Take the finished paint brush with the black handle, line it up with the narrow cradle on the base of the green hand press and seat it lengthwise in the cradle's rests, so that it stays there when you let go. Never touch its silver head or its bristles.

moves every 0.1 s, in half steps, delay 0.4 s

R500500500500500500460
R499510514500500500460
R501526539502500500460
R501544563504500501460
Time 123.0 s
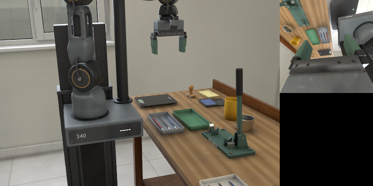C517 R527543518499600499404499473094e446489540

R501558582504500501460
R499564591504500501460
R501566596504500501460
R501566596506502501465
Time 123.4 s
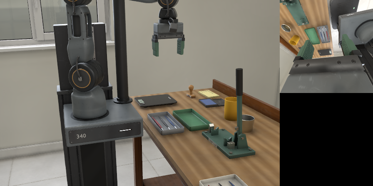C517 R527547523499600500404499473079e446489540

R501566594
R499568591506500501500
R499570591
R502576588506500499500
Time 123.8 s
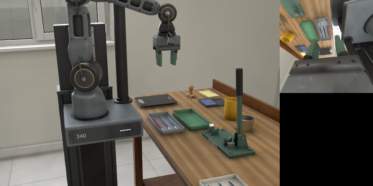C517 R527561543498600502404499473043e446489540

R501580582506500499500
R501586573506502501500
R502592567
R501598559504500499500
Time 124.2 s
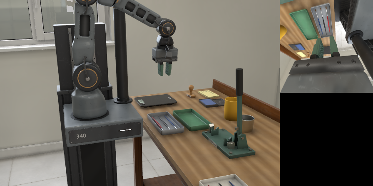C517 R526575562498600505404499474021e453489541

R501602549504500499500
R499606536
R502606525
R501588514
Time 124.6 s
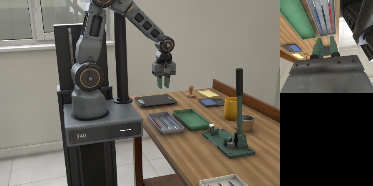C517 R526594577497600508403499474021e466491547

R501562506
R500536502
R500518500
R500508500
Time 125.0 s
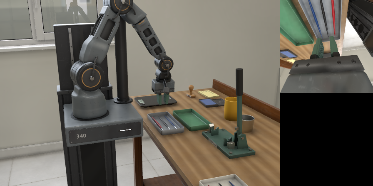C517 R526616585497599510403500474021e481498556

hold
hold
R500502498
R499518492492500499500
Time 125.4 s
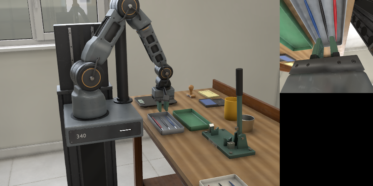C517 R526623585497599510403500474021e488502560

R501538486486498497500
R501548486486498497500
R500546490490500498500
R499538496
R500530500
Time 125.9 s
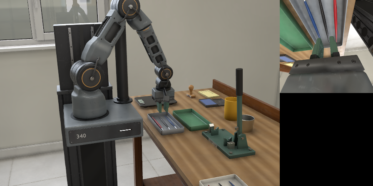C517 R526625585498600508403500474021e489503561

R500518500
R500510498
hold
R500502500
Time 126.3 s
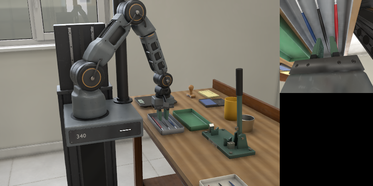C517 R527634582499600501404499473021e494509565

hold
hold
R500500500498500500479
hold
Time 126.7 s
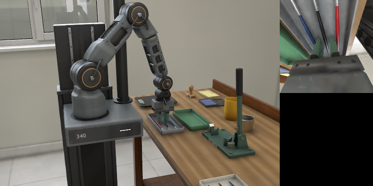C517 R527637582499600501404500473021e496511565

hold
hold
hold
hold
R500494500
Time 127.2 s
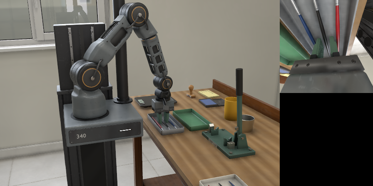C517 R527637583500600500404500474021e496511566

R500470500
R500442498
R508418487501498496500
R523408474501498492500
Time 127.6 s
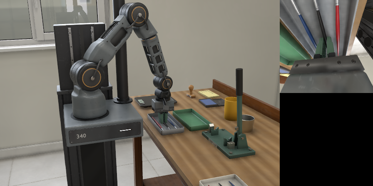C517 R527637583500600500404500473008e496511566

R546426451502500490500
R564454430502502490500
R574482418502500488500
R577494415501500486500
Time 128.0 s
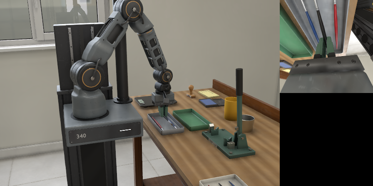C517 R527626582501600500404501473008e489504561

R577500415501500486500
R577502415501500486500
R577504413501500486500
R577506413500500488500
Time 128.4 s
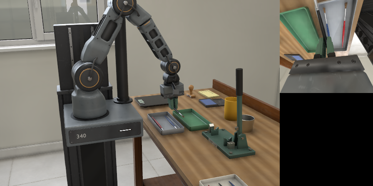C517 R540615569508600503404509473008e486499552

R576510417500500488500
R569512423500500488500
R552510440
R534508459501500496500
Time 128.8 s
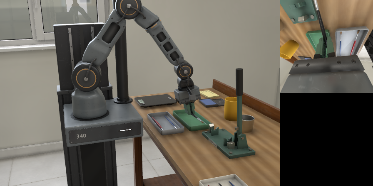C517 R556615551518598504405518473008e493503544

R520506479
R510504490
hold
hold
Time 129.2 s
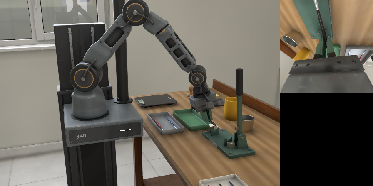C517 R571617535525597505407525473008e500508536

hold
R512510490
R524520478
R532530471500502500500
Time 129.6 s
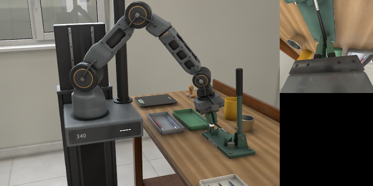C517 R574618532525597505407526473008e502510535

R531530473
R522530482
R512528490
R505522495
